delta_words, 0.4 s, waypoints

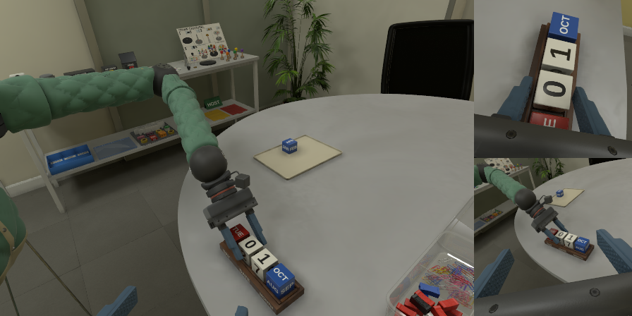R -75 267 159, 22 28 93, 97 -1 -23, 110. L -5 487 432, 41 70 -58, -82 1 -57, 54. Base. Camera 535, -4 51 86, 100 7 0

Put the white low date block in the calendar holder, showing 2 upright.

R right 0 tipaway 0 L left 6 up 63 near 4 tipaway 5 cw 3 tipright 2 B500500500
